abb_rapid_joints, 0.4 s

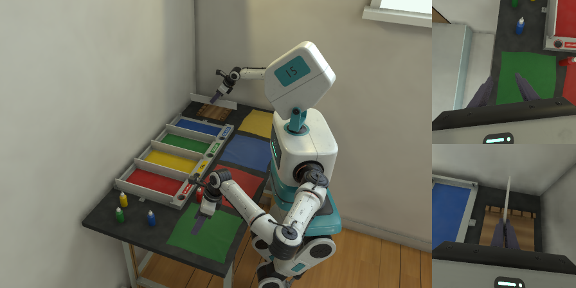R joints 66 107 -77 82 95 -47 1, 372 -759 905, 49 -28 -83, -43 -90 5, 5. L joints 100 62 -88 119 -95 84 -134, 474 254 959, 34 -6 -94, -18 -98 -1, 64. Torso joints 305. Base. Camera 455 1217 2058, -4 -80 -60, -100 5 1
T_ROB_R: MoveAbsJ [65.8,107.2,-77.0,82.0,95.0,-46.7,1.1], vmax, fine, tool0;
T_ROB_R: g_MoveTo 5.3;
T_ROB_L: MoveAbsJ [100.2,62.4,-87.6,118.6,-94.9,84.2,-133.6], vmax, fine, tool0;
T_ROB_L: g_MoveTo 64.0;
Set_torso [305.0];
Set_base [0.0,0.0,0.0];

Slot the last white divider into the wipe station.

T_ROB_R: MoveAbsJ [63.3,105.3,-72.3,92.9,85.7,-49.4,17.8], vmax, fine, tool0;
T_ROB_R: g_MoveTo 0.3;
T_ROB_L: MoveAbsJ [100.2,62.5,-87.6,118.7,-94.9,84.1,-133.6], vmax, fine, tool0;
